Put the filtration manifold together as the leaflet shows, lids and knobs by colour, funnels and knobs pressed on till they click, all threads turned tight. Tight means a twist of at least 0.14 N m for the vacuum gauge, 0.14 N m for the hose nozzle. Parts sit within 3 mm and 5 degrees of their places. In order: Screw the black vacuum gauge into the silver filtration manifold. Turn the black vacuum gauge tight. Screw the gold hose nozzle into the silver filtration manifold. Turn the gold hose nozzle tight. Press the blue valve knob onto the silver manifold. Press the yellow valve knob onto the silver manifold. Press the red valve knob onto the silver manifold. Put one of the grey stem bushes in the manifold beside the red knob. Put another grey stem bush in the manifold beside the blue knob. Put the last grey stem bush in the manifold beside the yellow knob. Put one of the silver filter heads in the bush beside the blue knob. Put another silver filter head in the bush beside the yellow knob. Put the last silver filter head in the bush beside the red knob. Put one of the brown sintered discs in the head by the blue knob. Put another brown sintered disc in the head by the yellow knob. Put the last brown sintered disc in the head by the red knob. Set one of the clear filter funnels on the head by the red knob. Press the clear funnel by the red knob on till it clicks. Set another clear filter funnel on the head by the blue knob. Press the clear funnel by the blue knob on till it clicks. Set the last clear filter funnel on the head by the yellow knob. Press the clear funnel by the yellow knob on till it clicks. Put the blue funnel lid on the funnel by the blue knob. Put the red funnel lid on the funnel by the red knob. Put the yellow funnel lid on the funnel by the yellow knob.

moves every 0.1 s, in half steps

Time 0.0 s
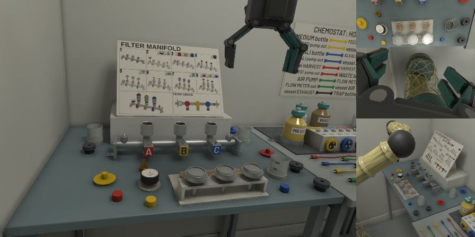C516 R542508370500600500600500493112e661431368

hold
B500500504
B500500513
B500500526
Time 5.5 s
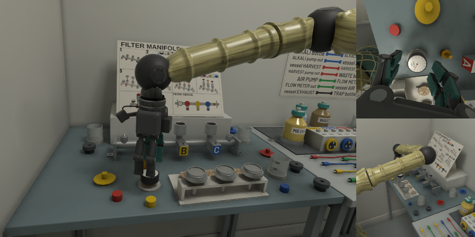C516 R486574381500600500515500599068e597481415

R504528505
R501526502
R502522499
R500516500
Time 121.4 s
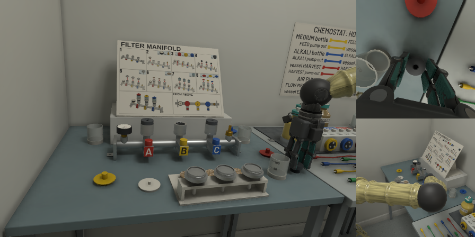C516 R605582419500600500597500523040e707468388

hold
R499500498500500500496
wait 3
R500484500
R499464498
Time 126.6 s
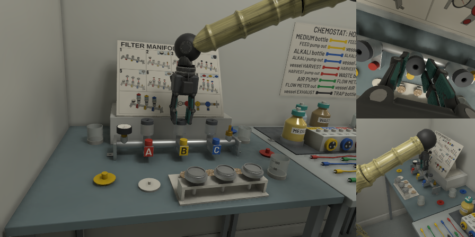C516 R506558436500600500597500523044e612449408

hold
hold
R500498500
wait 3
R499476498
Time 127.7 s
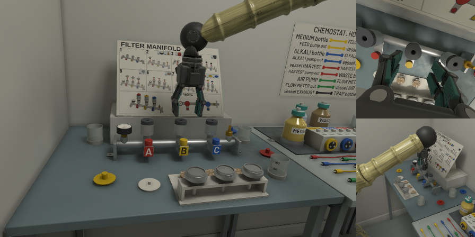C516 R512549429500600501597500523067e620441405

R574496420497498500500e570468488
R576508419497498500500e568474486
R576512419
R576512416499498498500
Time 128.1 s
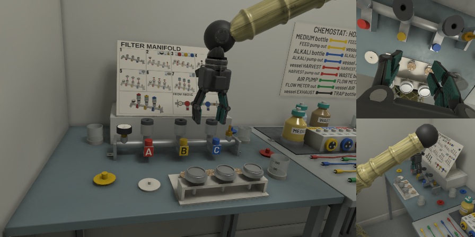C516 R528549412500600500597500524067e635435402

R576514419
R576516419499498498500
R576520419
R573528421
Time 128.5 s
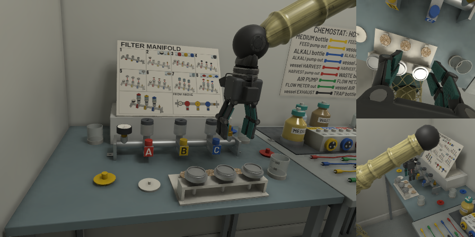C516 R545553394500600501597500525067e648432399

R564538430e531498493
R540546455e507504502
R519548479e488512510
R505530493
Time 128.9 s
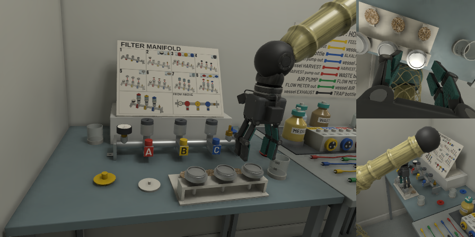C516 R554562384500600500597500525067e651433399

R500510497
hold
hold
hold
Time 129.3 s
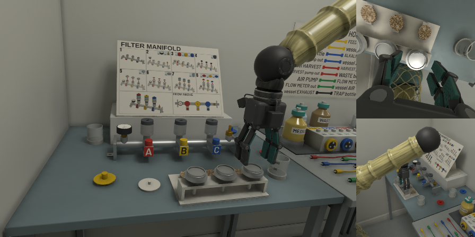C516 R555563383500600500597500525067e650434399

hold
R498498501
hold
R497500500
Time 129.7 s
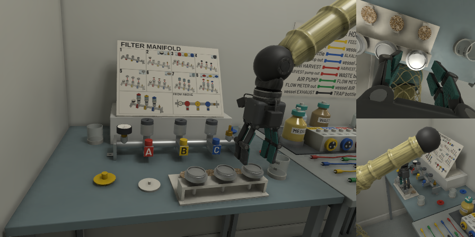C516 R554563384500600500597500525067e650434399

hold
hold
hold
R503514500500498500500
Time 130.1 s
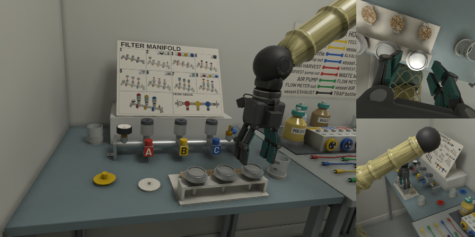C516 R554564384500600500597500525067e650434399

R505528503
R504536502
R501534502
R500526500
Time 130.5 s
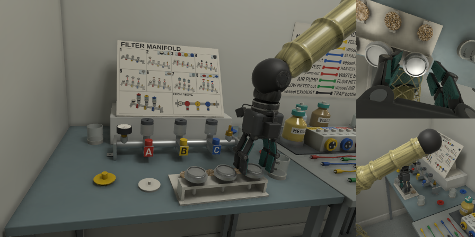C516 R555571384500600500597500526067e647437402

R499518498
R500510497
R500502500
hold
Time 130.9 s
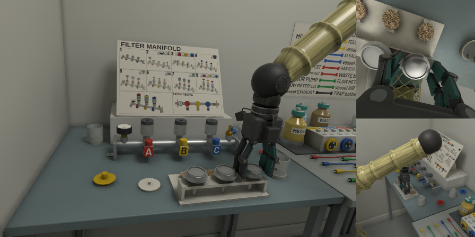C516 R555573384500600500597500526067e646438403

R500498500500500500485
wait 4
R499500498500500500495
hold
hold
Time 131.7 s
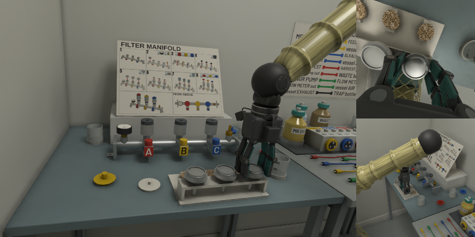C516 R555573384500600500597500526056e646438403

R500484500
R500464500
R499436498
R498418504
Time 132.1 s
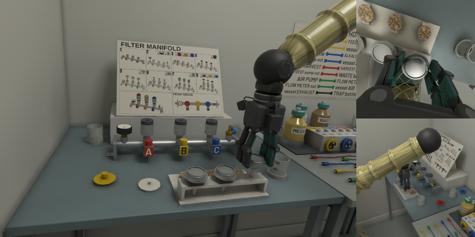C516 R555563384500600500597500526056e650435400

R488416530
R476428560500502500500
R467444580
R463454588
